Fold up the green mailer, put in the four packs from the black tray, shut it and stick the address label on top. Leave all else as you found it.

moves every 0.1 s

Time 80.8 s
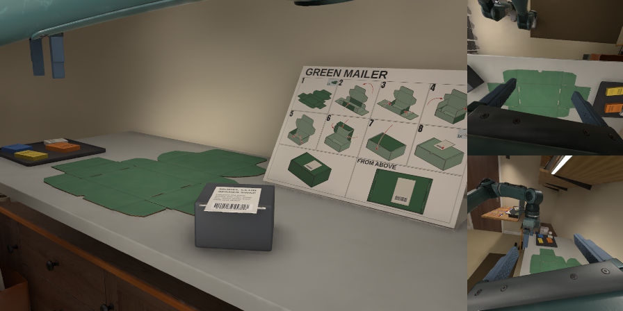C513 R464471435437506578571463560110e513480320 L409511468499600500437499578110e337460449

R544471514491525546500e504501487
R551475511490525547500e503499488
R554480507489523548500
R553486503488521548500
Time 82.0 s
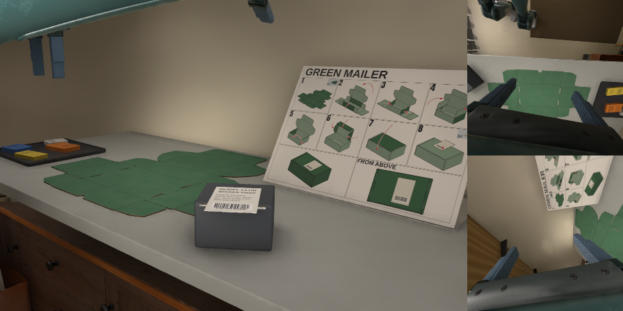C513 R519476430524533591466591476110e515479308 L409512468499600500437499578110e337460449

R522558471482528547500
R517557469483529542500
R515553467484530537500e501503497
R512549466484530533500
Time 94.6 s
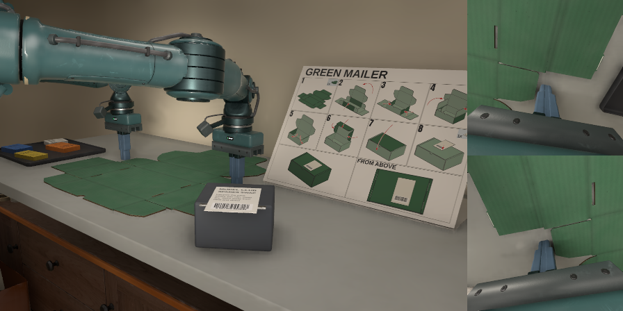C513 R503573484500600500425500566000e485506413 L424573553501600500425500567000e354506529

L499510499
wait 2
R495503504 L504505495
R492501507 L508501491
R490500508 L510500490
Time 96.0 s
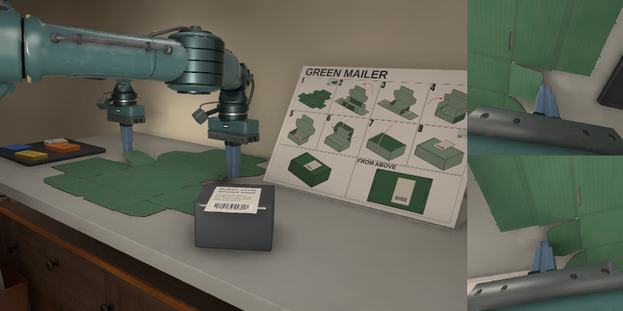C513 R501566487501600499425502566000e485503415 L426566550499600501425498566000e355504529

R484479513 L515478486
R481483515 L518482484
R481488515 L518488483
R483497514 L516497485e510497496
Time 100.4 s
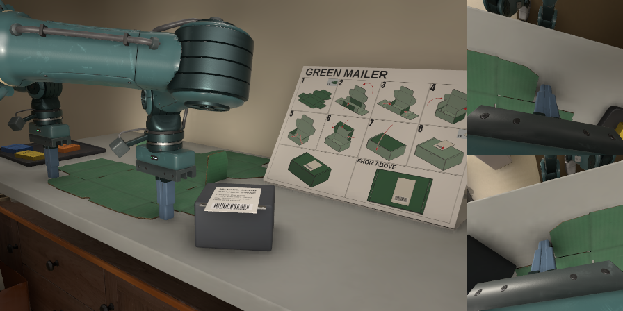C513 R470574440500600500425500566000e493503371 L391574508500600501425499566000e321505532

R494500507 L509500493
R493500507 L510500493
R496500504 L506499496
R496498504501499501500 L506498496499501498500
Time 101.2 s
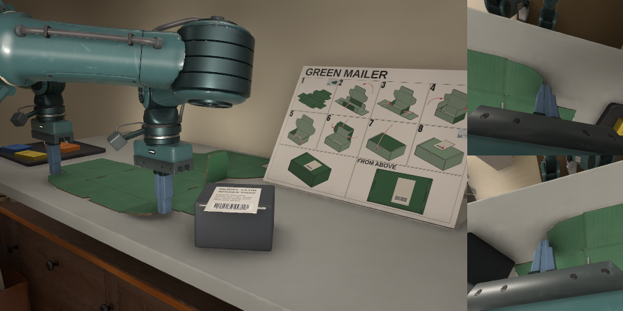C513 R469571442501600499425502566000e493502373 L393570506498600501425498566000e324504532

R491482507 L509482493
R488479510 L512479490
R485479513 L515479487
R482482515 L517483485
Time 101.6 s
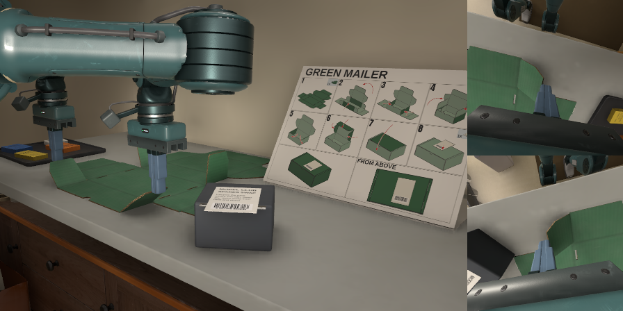C513 R465561445501600499425502566000e494499376 L396561503499600502425498566000e327501533

R482488515 L517488484
R483497513 L516497486
R487502511 L514501489499500499500
R485503512e499499518 L514502488e517500499
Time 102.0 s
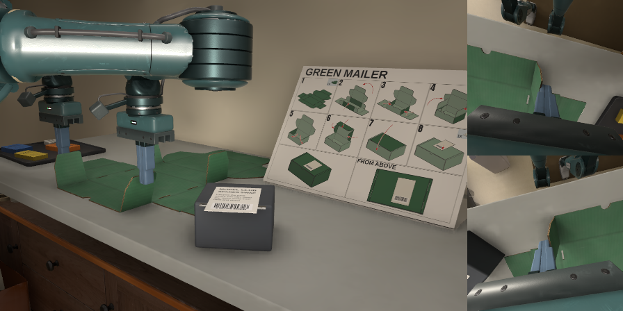C513 R459560450500600500424500565000e494499383 L402560498500600500425500566000e335500533

R483503514 L517502485e523498498
R480505517 L520505483
R478509519 L522509481
R479514518 L520514482
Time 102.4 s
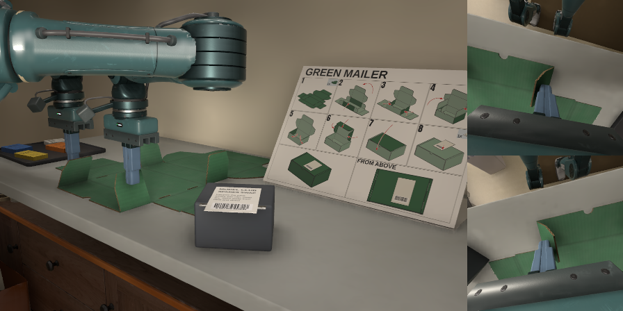C513 R450563457500600500424500565000e492500394 L411562490500600500425500566000e346501531

R482518515 L517519485
R487519510 L513520489
R492515507 L508515493
R497496502 L502495498
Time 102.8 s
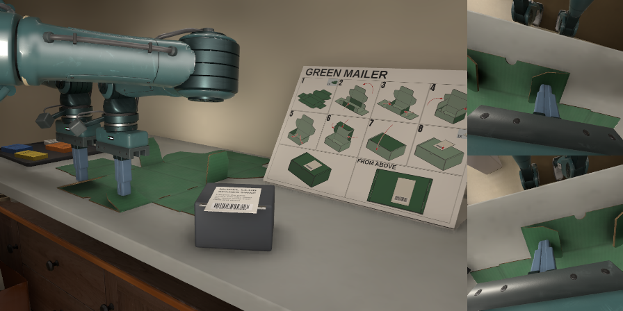C513 R446569461500600500424500565000e490504402 L415569486500600500425500566000e354505529

R503474498e502485496 L497474502
R511459491e505476486 L490459509
R518457488500498500518 L486457511500502500514
R523470501500487500500 L494470498500513500509
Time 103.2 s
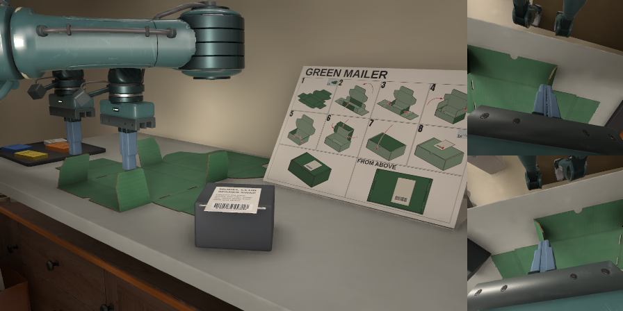C513 R451553458500600501422500563002e492496397 L411553489501600500427500568005e349498531

R525485517500476500536 L506486482500525500515
R527494525500470500500 L513495473500531501500e528495492
R527494527500469500538 L515497471500532500509e530495490
R527494526500469499500 L516497471500532500500
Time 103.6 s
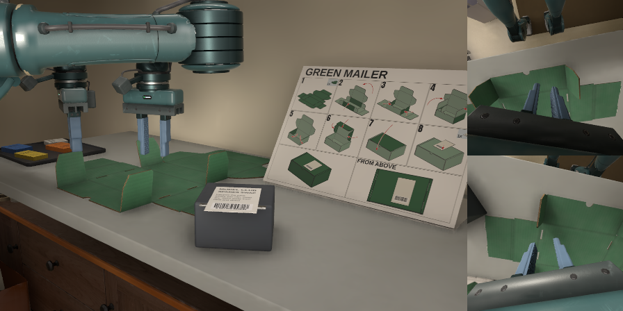C513 R462550468499600500403499525038e491494399 L416550478500600500464500593022e358495528

R526494526500469499538 L518499473501531499508
R527495527501470499500 L522500475502531499500
R527497527501470499538 L525503476502531499507
R527500527501469499500 L526504477503531499500
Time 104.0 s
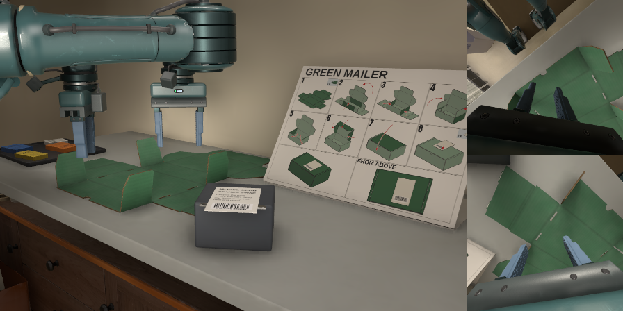C513 R474548479500600500402500481074e489494405 L426551467501600503509497600037e371495521

R527501528501469498538 L527504477503531498507
R527502528502469498500e491497521 L527503478503531498500
R527502528502469498522 L526504478502531499506e525498479
R527501528502469498500 L524509479502529499500
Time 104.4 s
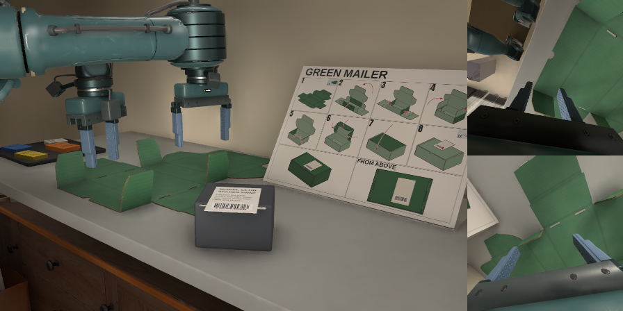C513 R485548491502600502420502440109e486494414 L437552458503600506551494586050e383496512

R525502527502471498500 L521517482502525498500
R516507517501482498500 L512538489502515499500
R506513507 L504552496
R501528501 L500543500
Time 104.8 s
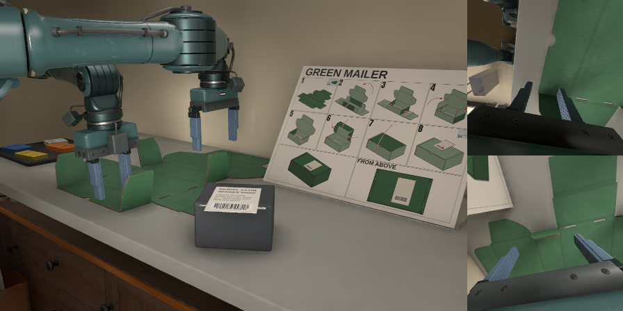C513 R491552497503600503435504424110e482496421 L441569454505600507566492574050e389502506

R500541500 L500523500
R499544500 L500511500
R499538500 L500508500
R500524500
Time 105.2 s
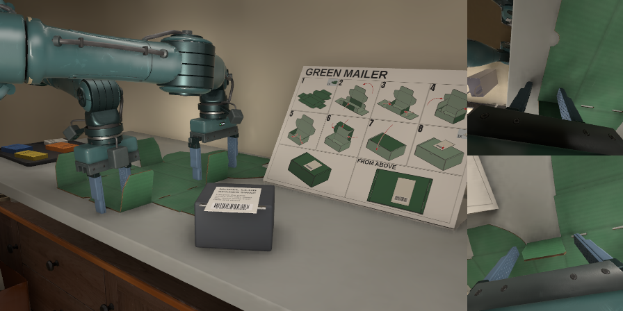C513 R491569497503600503435504424110e481504421 L441573454505600507566491574050e389506506

R501512500
R501504500
hold
R500500500 L500503500500500499500
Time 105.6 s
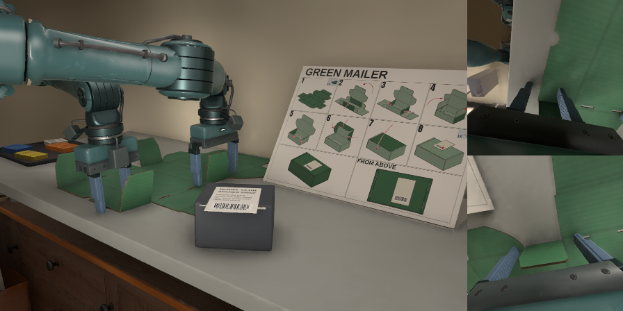C513 R491571497503600503435504424110e481506421 L441573454505600506566492574050e389506506

hold
hold
R496502494 L504501506
R493504488 L507500511
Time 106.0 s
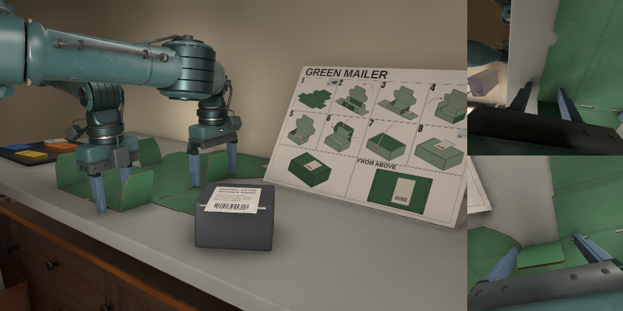C513 R490571495503600503435505424110e481506420 L442573455505600506566492574051e388506506

R494507490 L509500514
R497507496 L508500511e500496501
R498506499e500499500 L506500507
R498506499500500501500 L505499506501500499500
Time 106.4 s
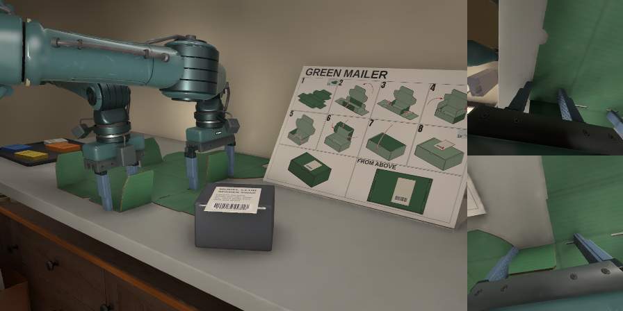C513 R489572493503600503435505425110e483506418 L444573458505600505567493574052e388506507

L504498505
L504496505
L504492505
L505489506
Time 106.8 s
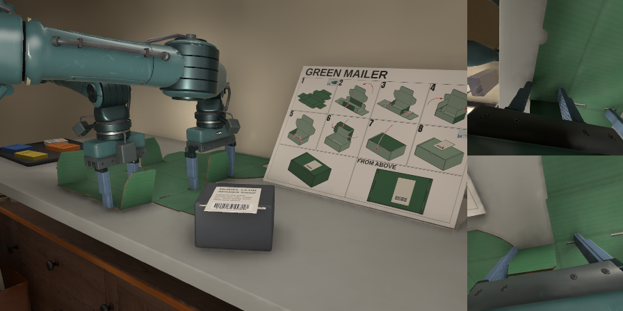C513 R489572494503600504435505425110e483506418 L444571458505600505567493574052e388505507

L506484507
L508480509501500498500
L511477512499500496500
L510478512496501494500
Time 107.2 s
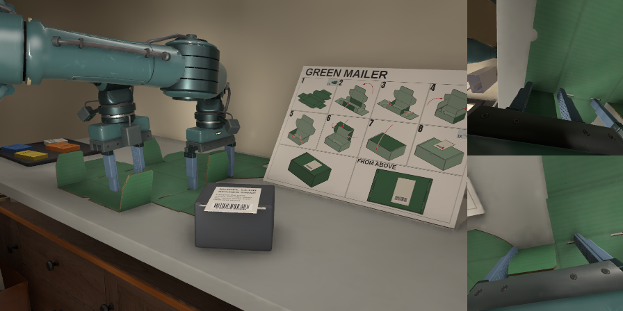C513 R489572493503600503435504425110e483506418 L447563461508600504567492574050e387501508

L511480513494501492500
R500505500 L512485514493500492486
L509493510492500493500
L506500507491501493472
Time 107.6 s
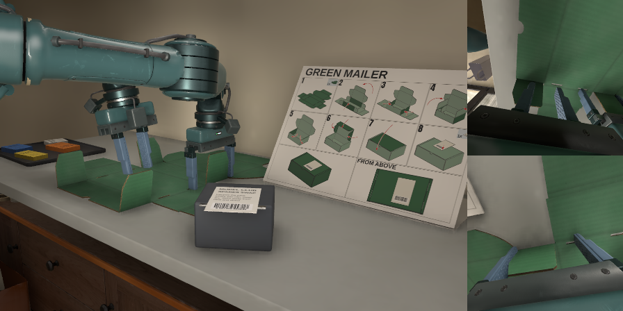C513 R489572493502600503434504425110e483506418 L451558466519598493567493574035e381501514

L504506504490501493500
L503508504490500494478
L502509502490500494500
L501507501491500494487
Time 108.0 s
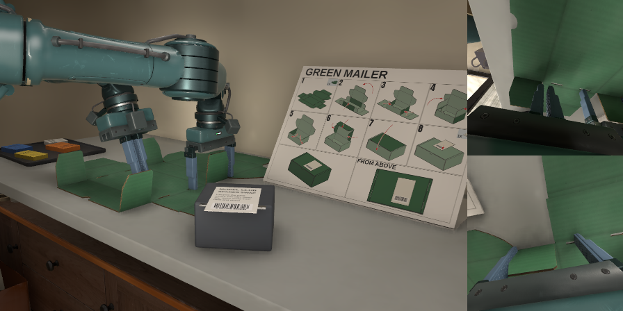C513 R489572493502600503434503425110e483506418 L452561467527594479567498574003e374508518

L500504501493500495500
L500502500494500496500
L500501499496500498500
L500501500
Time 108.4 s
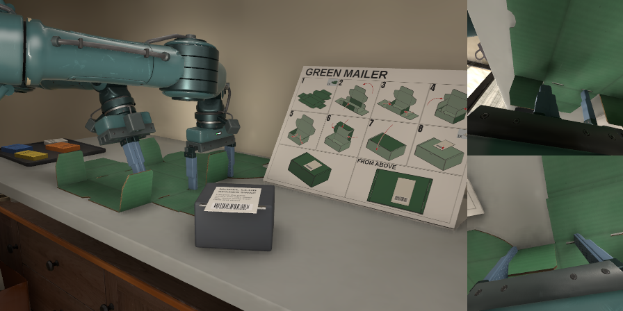C513 R489572493502600503434503425110e483506418 L452562467531591472567500575000e370512520

hold
hold
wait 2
L496501494505500504514e509490497
L491502488511500509529
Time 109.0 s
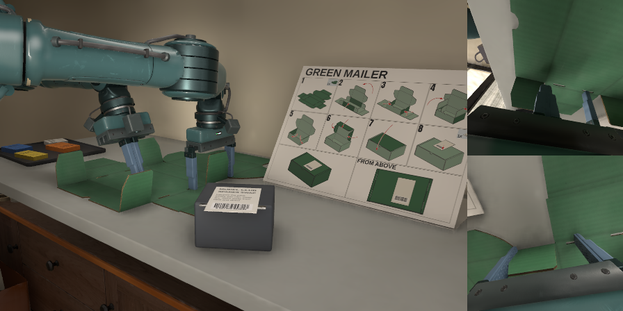C513 R489572493502600502434503425110e483506418 L451563465528593476567499574003e371511520

L488502485514500511500
L488502486514499511535
L488502486513499511500
L488504486513500511525
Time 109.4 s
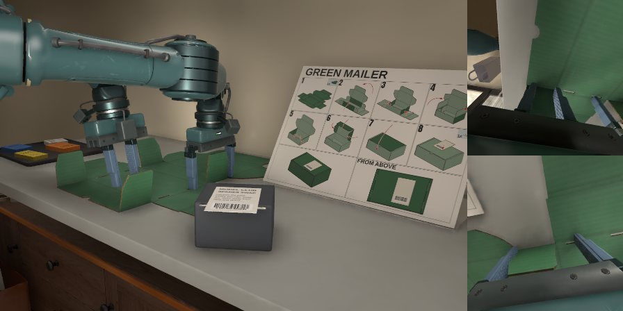C513 R489572493502600503434503425110e483506418 L446563459513599496566494575039e381504513

L489514487511500509500
L490524488508500506500
L494523493504500503500
L498516498
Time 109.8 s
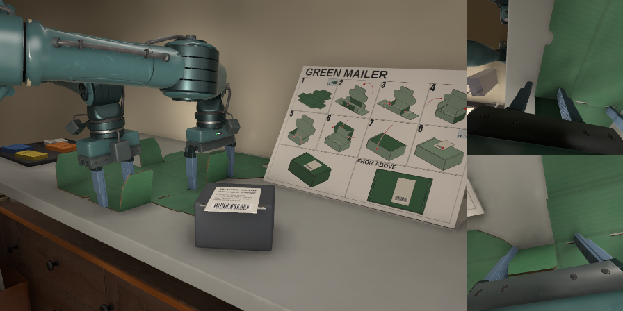C513 R489572493502600503434503425110e483506418 L442571456506600507567491574051e388505507

L500511500
L500508500
hold
L500504500
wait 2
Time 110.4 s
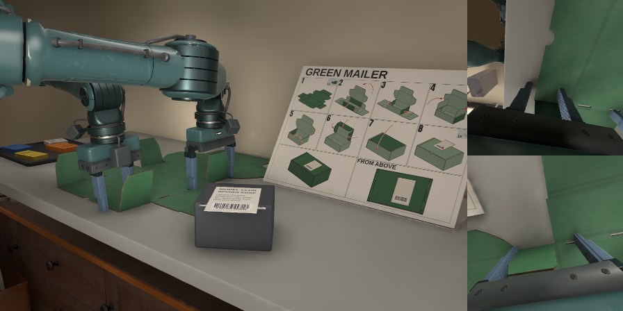C513 R489572493502600503434504425110e483506418 L442573456506600506567492574050e388506507

R500505500 L501502503
R499505499 L502500506
L505500510
L508500511e500495501
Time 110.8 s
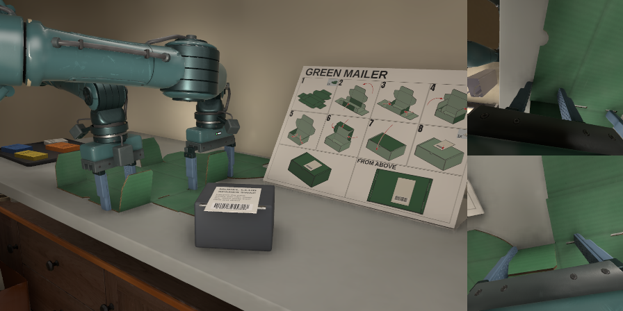C513 R489572493502600503434504425110e483506418 L443573458505600506567492574052e387506507

L507500507
hold
hold
hold
L504498505
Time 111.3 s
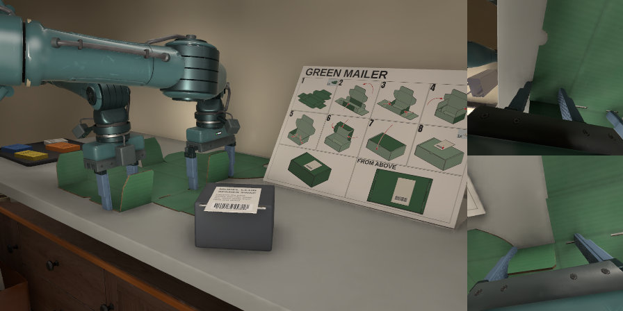C513 R489572493503600504434505425110e483506418 L444573458505600505567493574052e388506507

L504496505
L505494505
L505493505
L505491506
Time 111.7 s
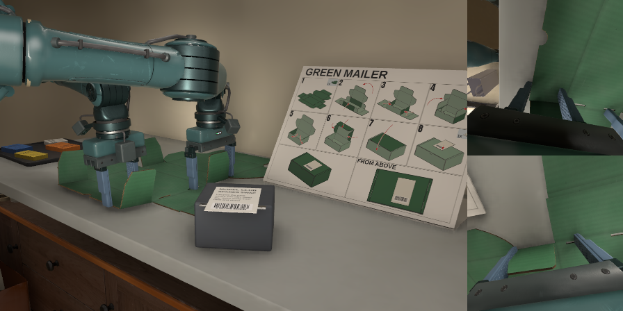C513 R489572493503600504434505425110e483506418 L444571458505600505567493574053e388505507

L506488506
L507485508
L509482509501500498500
L508481509498501497500
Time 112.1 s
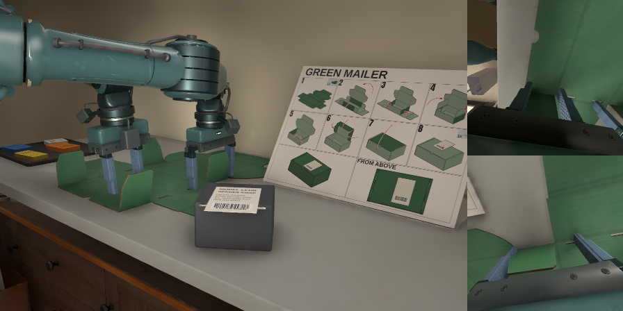C513 R489572493503600503435504425110e483506418 L446565461506600506567492574051e387502508

L508481509495501494500
R499505500 L510483512494500492500
R500505500 L511486513494501492485
L509493510493501493500
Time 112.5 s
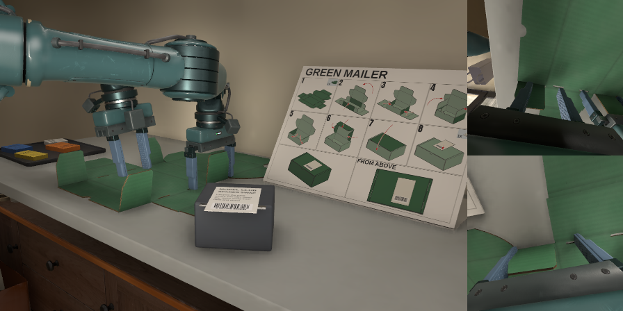C513 R489572493502600503435504424110e483506418 L450558466517599497567491573044e382501513

L506500506491501493472
L504506505490500493500
L503508504489500494478
L502509502490500494500
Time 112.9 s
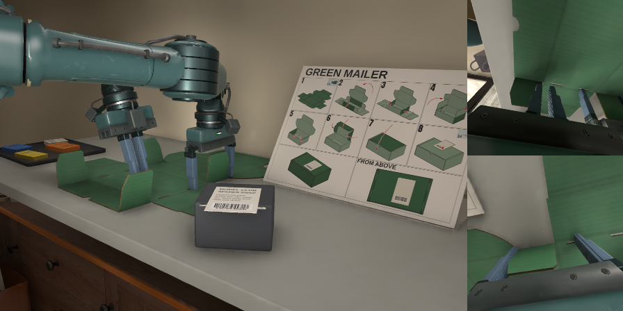C513 R489572493502600503435504425110e483506418 L452561467525595482567496574009e375506518

L501507501491500494487
L500504501492500495500
L500502500494500496500
L500501499496500498500
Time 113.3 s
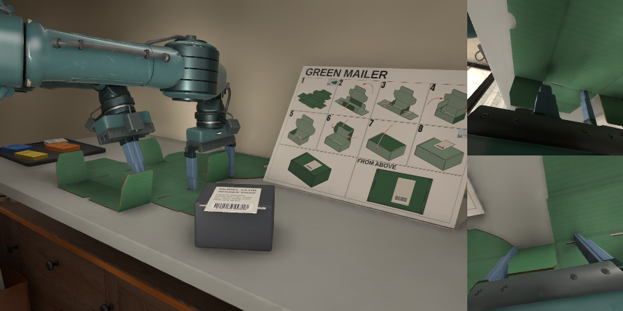C513 R489572493502600503435504425110e483506418 L452562467531591472567500574000e370512521

R500505500
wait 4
L501501500
hold
hold
hold
